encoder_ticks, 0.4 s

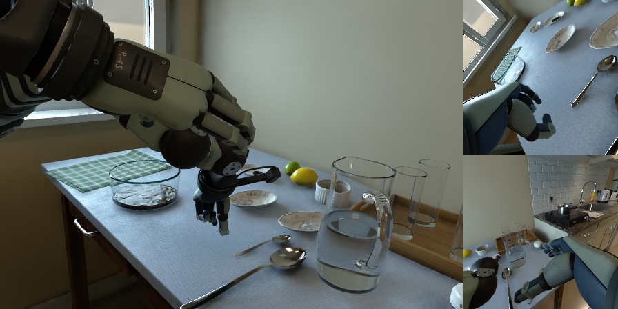R joints 145 50 60 111 35 -7 13, 530 -96 318, 13 78 -61, 99 -16 0, 81, tips 13 -10 103, 18 89 104, 3 90 105, -11 90 102. L joints 122 -20 12 68 60 -63 90, 535 163 60, 12 -2 -99, 46 -88 8, 14, tips 14 -21 91, 14 -58 91, 5 -36 63, -9 -34 56. Torso joints 581. Camera 584 -422 386, -5 96 -28, 100 6 4
3701,2612,2734,3314,2446,1972,2196,81,13,-10,103,18,89,104,3,90,105,-11,90,102,3441,1819,2185,2823,2735,1331,3075,14,14,-21,91,14,-58,91,5,-36,63,-9,-34,56,581

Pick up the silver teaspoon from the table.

3702,2612,2734,3315,2446,1972,2196,81,13,-10,103,18,89,104,3,90,105,-11,90,102,3293,1807,2029,2638,2670,1264,3047,13,14,-21,91,14,-58,92,5,-37,63,-9,-34,56,581
